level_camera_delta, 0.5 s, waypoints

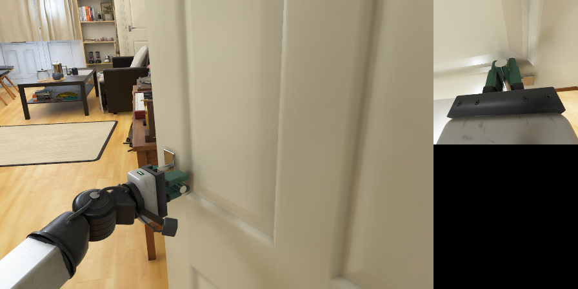R -83 337 667, 74 0 67, -1 100 1, 16. Camera 1377, -1 36 93, 100 2 0

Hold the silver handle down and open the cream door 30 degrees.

R496499497500500500522
